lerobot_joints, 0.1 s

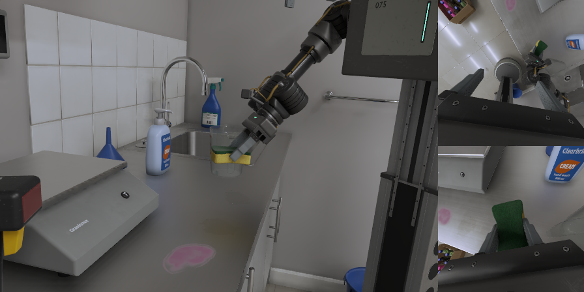R joints 37 14 -57 100 -25 -97 97, 577 -106 1024, 64 -22 -73, -33 -94 0, 47. L joints 131 3 -110 81 -80 43 164, 524 60 1388, 0 0 -100, 0 -100 0, 110. Torso joints 934. Camera 1066 639 1244, -50 -84 -22, -86 50 6
{"right_j1.pos": 36.6, "right_j2.pos": 14.3, "right_j3.pos": -57.0, "right_j4.pos": 100.2, "right_j5.pos": -24.6, "right_j6.pos": -97.4, "right_j7.pos": 97.0, "right_grip.pos": 43, "left_j1.pos": 131.0, "left_j2.pos": 3.1, "left_j3.pos": -110.1, "left_j4.pos": 81.0, "left_j5.pos": -80.5, "left_j6.pos": 43.1, "left_j7.pos": 164.1, "left_grip.pos": 100, "t1.pos": 933.8}

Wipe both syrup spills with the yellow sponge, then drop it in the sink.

{"right_j1.pos": 34.0, "right_j2.pos": 13.8, "right_j3.pos": -44.3, "right_j4.pos": 107.7, "right_j5.pos": -29.8, "right_j6.pos": -101.0, "right_j7.pos": 88.3, "right_grip.pos": 41, "left_j1.pos": 131.1, "left_j2.pos": 3.1, "left_j3.pos": -110.1, "left_j4.pos": 80.9, "left_j5.pos": -80.6, "left_j6.pos": 43.2, "left_j7.pos": 164.0, "left_grip.pos": 100, "t1.pos": 932.7}
